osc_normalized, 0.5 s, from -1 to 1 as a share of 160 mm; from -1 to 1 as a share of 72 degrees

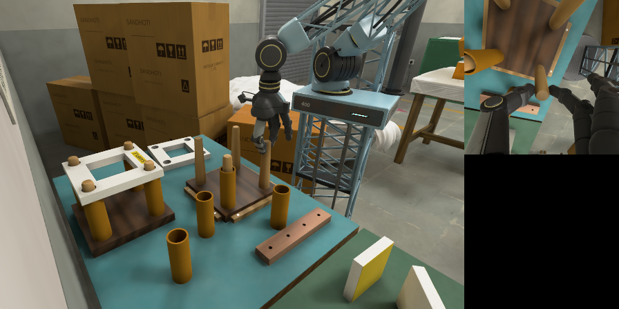R 500 -38 1076, -6 -1 -100, -100 -1 6, 24, tips 0 -24 175, 30 95 176, 0 22 178, -30 95 176. Base. Camera 1185 343 1453, -70 -53 -47, -60 80 0

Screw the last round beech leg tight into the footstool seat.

[0.000, 0.000, 0.000, 0.001, 0.001, 0.448, 0.57, 0.000, -0.043, 0.004, 0.000, 0.029, -0.015, 0.000, 0.055, 0.003, 0.000, 0.028, -0.014, 0.000, 0.000, 0.000]
